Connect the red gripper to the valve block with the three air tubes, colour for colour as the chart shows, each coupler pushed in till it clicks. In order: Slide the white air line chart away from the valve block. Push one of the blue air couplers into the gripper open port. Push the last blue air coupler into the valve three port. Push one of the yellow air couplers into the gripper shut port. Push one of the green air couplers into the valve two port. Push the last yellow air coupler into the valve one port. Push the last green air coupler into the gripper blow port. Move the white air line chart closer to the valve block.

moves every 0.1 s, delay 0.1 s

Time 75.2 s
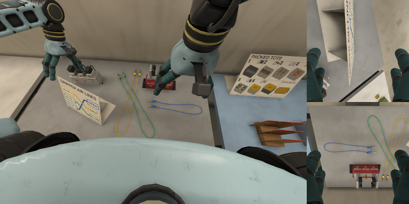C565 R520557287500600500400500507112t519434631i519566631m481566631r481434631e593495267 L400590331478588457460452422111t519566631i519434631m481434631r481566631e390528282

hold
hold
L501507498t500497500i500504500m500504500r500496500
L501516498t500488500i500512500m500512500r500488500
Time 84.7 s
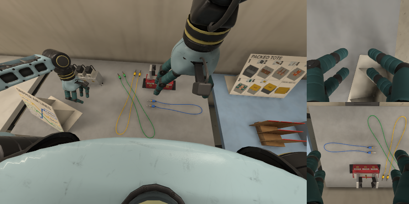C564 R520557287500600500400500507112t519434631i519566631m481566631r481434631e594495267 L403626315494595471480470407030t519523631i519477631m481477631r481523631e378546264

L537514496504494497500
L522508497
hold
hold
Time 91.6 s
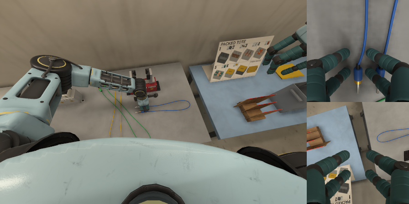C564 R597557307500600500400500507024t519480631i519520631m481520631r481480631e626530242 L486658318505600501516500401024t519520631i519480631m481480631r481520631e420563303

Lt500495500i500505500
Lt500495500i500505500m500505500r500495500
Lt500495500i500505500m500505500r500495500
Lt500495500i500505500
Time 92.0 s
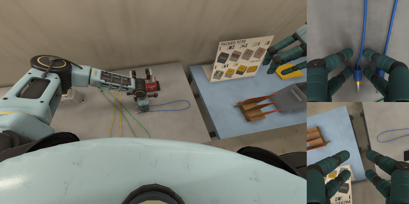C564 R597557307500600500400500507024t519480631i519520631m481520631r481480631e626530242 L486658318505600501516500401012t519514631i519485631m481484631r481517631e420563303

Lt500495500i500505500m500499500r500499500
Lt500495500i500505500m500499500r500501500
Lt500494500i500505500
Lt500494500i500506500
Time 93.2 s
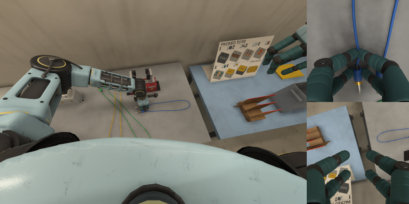C564 R597557307500600500400500507024t519480631i519520631m481520631r481480631e626530242 L486658318505600501515500401000t518504631i519494631m481487630r481512630e420563303

L499498499
L499493499
L498483499
L498472498e491483501
L496468497501506499500e490480501
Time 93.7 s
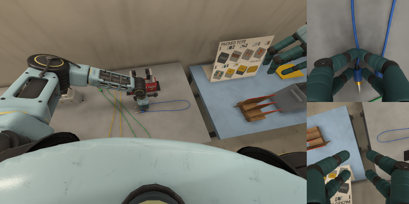C565 R597557307500600500400500507024t519480631i519520631m481520631r481480631e626530242 L486655318505600501516500401000t518504631i519494631m481487630r481512630e419562303

L493472495500514500500
L491480495500524500500
L490487495499533500500
L490491495499538500500
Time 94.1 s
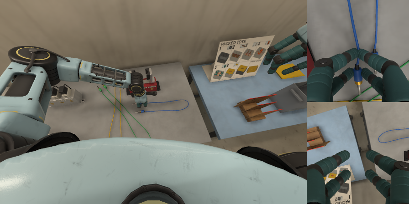C564 R597557307500600500400500507024t519480631i519520631m481520631r481480631e626530242 L484646317505600500498501400000t518504631i519494631m481487630r481512630e415555303

L490494495499541500500e495491499
L490495495500542500500e495490499
L490495494500542499500e496491499
L490495494500542499500e497493499
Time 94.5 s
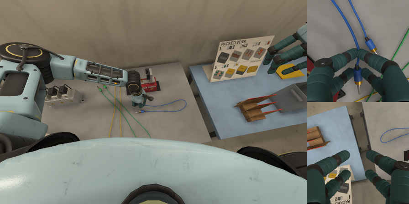C565 R597557307500600500400500507024t519480631i519520631m481520631r481480631e626530242 L481644315505600497452500412000t518504631i519494631m481487630r481512630e413552302

L490496494499541500500e496492499
L490497496499541500500
L490498497499542500500
L491499498500541500500
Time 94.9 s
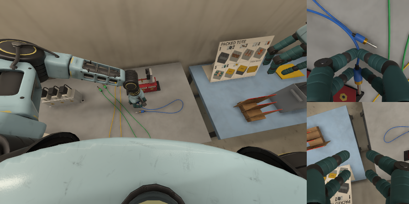C564 R597557307500600500400500507024t519480631i519520631m481520631r481480631e626530242 L478643314504600495417500444000t518504631i519494631m481487630r481512630e411550302

L492500499500540500500
L491502501500533500500
L489506505500523500500
L489510509500513500500
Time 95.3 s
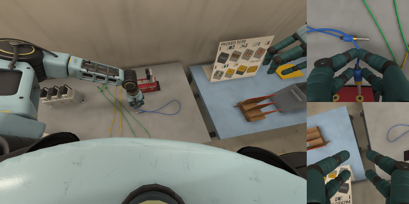C565 R597557307500600500400500507024t519480631i519520631m481520631r481480631e626530242 L475644314501600493401500484000t518504631i519494631m481487630r481512630e411549302

L492513513500506500500e504502502
L495511511e504503502
L497506507e504501502
hold
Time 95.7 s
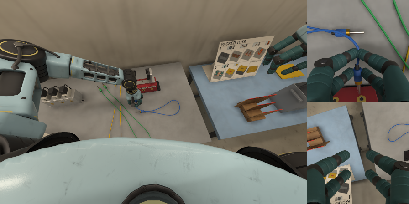C565 R597557307500600500400500507024t519480631i519520631m481520631r481480631e626530242 L473647318501600493400500492000t518504631i519494631m481487630r481512630e412550302

hold
hold
hold
hold
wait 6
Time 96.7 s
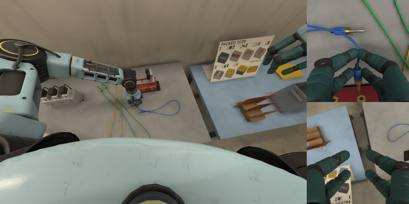C565 R597557307500600500400500507024t519480631i519520631m481520631r481480631e626530242 L473647318501600493400500492000t518504631i519494631m481487630r481512630e412550302

hold
L499500501
L498501503
L498501505
L498501505499500500500
L498501506
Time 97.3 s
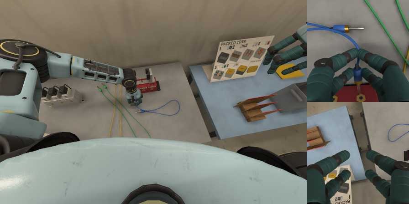C565 R597557307500600500400500507024t519480631i519520631m481520631r481480631e626530242 L472648320501600493400500492000t518504631i519494631m481487630r481512630e412550302

L497501506499499500500
L497501506
L497501506
L498501506
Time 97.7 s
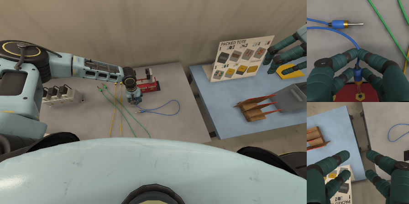C565 R597557307500600500400500507024t519480631i519520631m481520631r481480631e626530242 L472648322501600491400500491000t518504631i519494631m481487630r481512630e412551302

L498500506
L498500506502499500500
L498500505504499500500
L498501505506498500500
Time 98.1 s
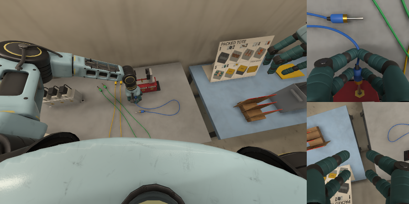C565 R597557307500600500400500507024t519480631i519520631m481520631r481480631e626530242 L471649324501600492400500491000t518504631i519494631m481487630r481512630e413551302

L498501505508498501500
L498501506509498501500
L498501506509498501500
L499500506508498501500
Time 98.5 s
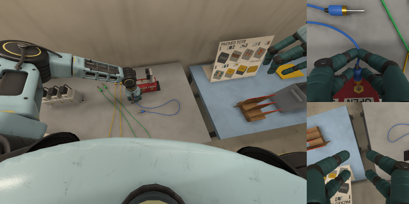C564 R597557307500600500400500507024t519480631i519520631m481520631r481480631e626530242 L471649326500600501401500489000t518504631i519494631m481487630r481512630e412551302

L498500507507498501500
L498500508505499500500
L498500508
L497499510
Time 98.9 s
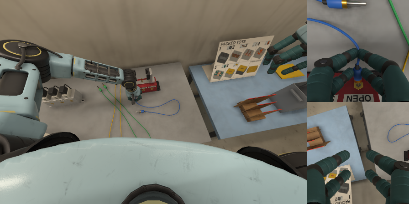C564 R597557307500600500400500507024t519480631i519520631m481520631r481480631e626530242 L471649328499600507401500487000t518504631i519494631m481487630r481512630e412551303

L497500511
L497500512
L497500513
L497500513
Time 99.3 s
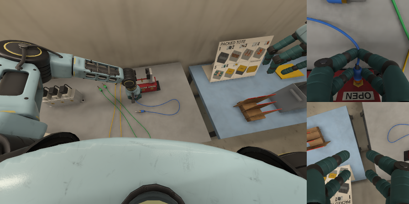C564 R597557307500600500400500507024t519480631i519520631m481520631r481480631e626530243 L470649331499600508401500487000t518504631i519494631m481487630r481512630e412551303

L497500512
L497500511
L497500511
L499501501500500500500
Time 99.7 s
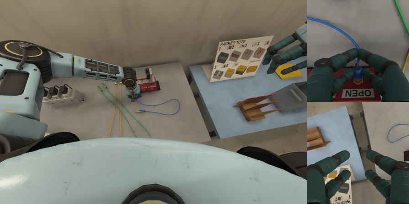C564 R597557308500600500400500507024t519480631i519520631m481520631r481480631e626530244 L470649333499600508401500487000t518504631i519494631m481487630r481512630e413551304

L499500501501500500500
hold
hold
hold
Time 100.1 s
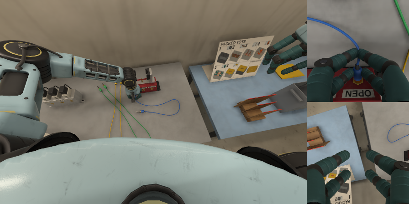C564 R597557307500600500400500507024t519480631i519520631m481520631r481480631e626530242 L470649331499600508401500487000t518504631i519494631m481487630r481512630e413551303

hold
L499500499
L500500497
hold
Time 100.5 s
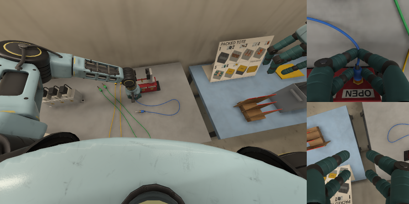C564 R597557307500600500400500507024t519480631i519520631m481520631r481480631e626530243 L470649331499600508401500487000t518504631i519494631m481487630r481512630e412551303

hold
hold
hold
L500498497t500474482i500537470m500537474r500464474
